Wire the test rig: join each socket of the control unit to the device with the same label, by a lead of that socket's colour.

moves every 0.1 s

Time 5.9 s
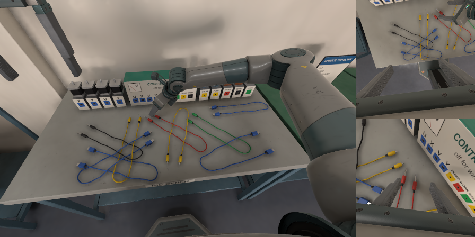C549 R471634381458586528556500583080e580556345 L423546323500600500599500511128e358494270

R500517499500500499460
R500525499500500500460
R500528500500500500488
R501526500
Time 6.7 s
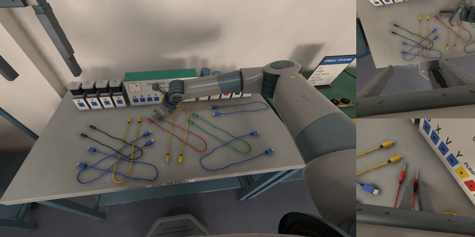C549 R471647381459587528556500583013e579565345 L423546323500600500599500511128e358494270

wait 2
R501498499
R501487499
R502474500500502500500e502483501
R508461504500510500500e505476501
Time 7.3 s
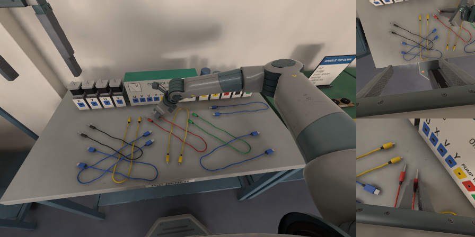C549 R471644381459587528556500583012e579563345 L423546323500600500599500511128e358494270

R516458507500520500500e504475501
R525467512500532500500e504484500
R532479516500540500500e499492501 Le501502502
R536491519500545500500e494500501
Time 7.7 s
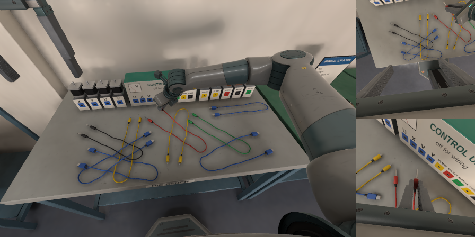C549 R476634384467587537575500566012e581557345 L423547323500600500599500511128e358494270

R536499519501545500500e488504502 Le501504502
R531505521501539500500
R524512523501531499500
R514516522500519499500
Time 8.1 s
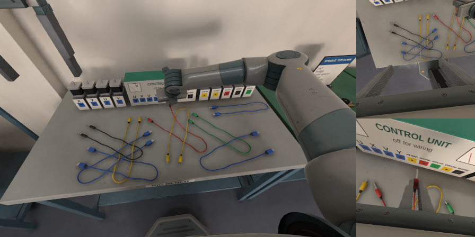C549 R489634392491587549598500519012e577558346 L423546323500600500599500511128e358494270

R505517519
R502513512
hold
hold
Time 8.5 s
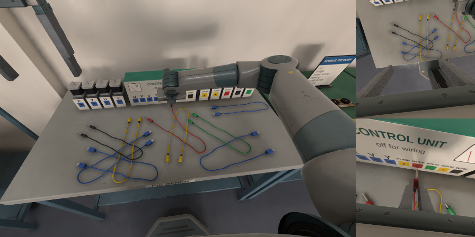C549 R490639397495587549599499511012e574561346 L423546323500600500599500511128e358494270

hold
R499498500502500501500
R498498502
R499499504502501501500
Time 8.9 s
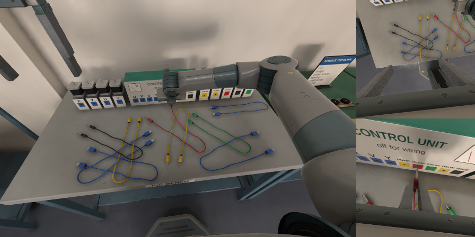C549 R489639398495586550599500511012e574562346 L423546323500600500599500511128e358494270

R500499505
R500499506501500500500
R500498507
R499498509
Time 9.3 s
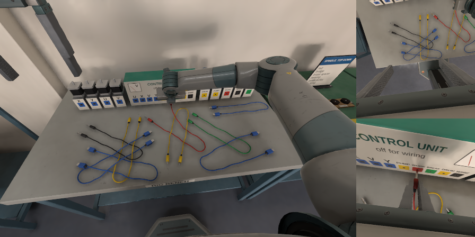C549 R489639400495586551599500511012e573562346 L423546323500600500599500511128e358494270

R499498512
R499498514
R499498514
R499498515
